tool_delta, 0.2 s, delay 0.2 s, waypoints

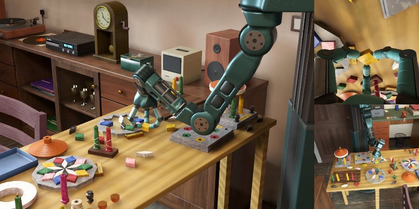R -42 718 1580, 0 100 0, -3 0 -100, 35, tips 0 -26 136, 22 13 136, -23 13 136. Base. Camera 1615, 0 37 93, 100 0 0

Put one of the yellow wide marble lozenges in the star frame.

R425458500501500532485t500503498i494496497m507496497 B501500500
